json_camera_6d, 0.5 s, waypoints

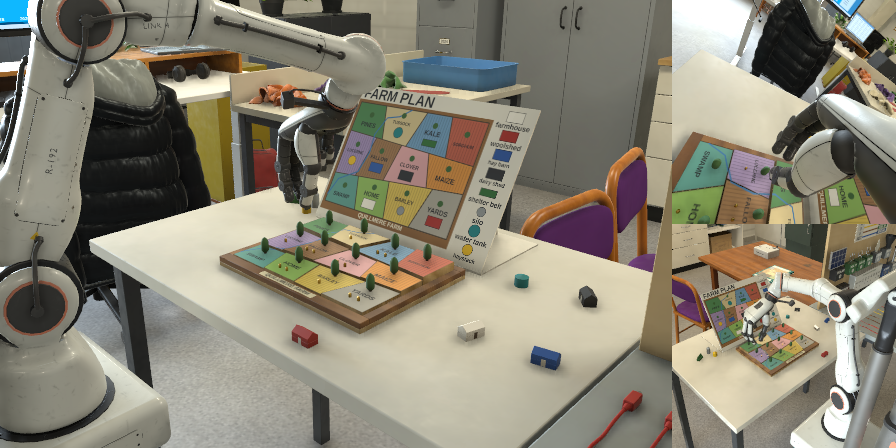R -66 -54 1203, -6 93 37, -50 -34 79, 18, tips 21 46 177, 34 86 178, 9 86 178, -14 57 93, -30 55 84. Base. Camera 1284, -1 -93 -35
{"arm": {"position": [-0.066, -0.054, 1.203], "rotation": [-0.863, 0.139, -0.485, -0.502, -0.343, 0.794], "gripper": 0.018, "thumb": [0.021, 0.046, 0.177], "index": [0.034, 0.086, 0.178], "middle": [0.009, 0.086, 0.178], "ring": [-0.014, 0.057, 0.093], "little": [-0.030, 0.055, 0.084]}, "base": [0.000, 0.000, 0.000]}

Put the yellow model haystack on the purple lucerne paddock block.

{"arm": {"position": [-0.066, -0.054, 1.203], "rotation": [-0.863, 0.139, -0.485, -0.502, -0.343, 0.794], "gripper": 0.095, "thumb": [0.022, -0.013, 0.176], "index": [0.022, 0.148, 0.176], "middle": [0.009, 0.062, 0.110], "ring": [-0.014, 0.057, 0.093], "little": [-0.030, 0.055, 0.085]}, "base": [0.000, 0.000, 0.000]}
